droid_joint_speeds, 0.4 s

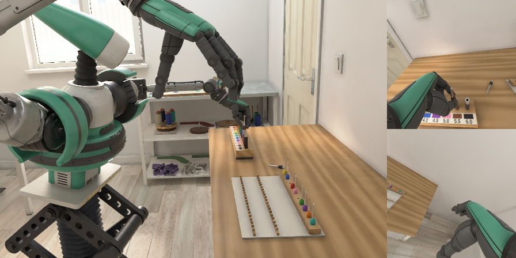R joints 8 121 31 90 114 -79 16, 482 -387 435, 0 0 -100, 100 0 0, 96, tips 15 -12 123, 21 106 124, 4 106 125, -13 107 122, -28 104 102. L joints 118 110 -107 111 81 -47 43, 465 498 126, 25 -38 -89, -85 -53 -1, 0, tips 15 -36 124, 16 -57 125, 7 -45 64, -10 -43 57, -21 -41 52. Torso joints 202. Base. Camera 603 -880 522, -24 93 -28, 97 24 -5

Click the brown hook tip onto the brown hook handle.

[0.00, 0.00, 0.00, 0.00, 0.00, 0.00, 0.00, 0.00, 0.000, 0.000, 0.000, 0.000, 0.000, 0.000, 0.000, 0.000, 0.000, 0.000, 0.000, 0.000, 0.000, 0.000, 0.000, -0.01, -0.01, -0.02, -0.01, -0.01, 0.03, 0.01, 1.00, 0.000, 0.000, 0.000, 0.000, 0.000, 0.000, 0.000, 0.000, 0.000, 0.000, 0.000, 0.000, 0.000, -0.001, -0.003, 0.000, 0.000, 0.000, 0.000]
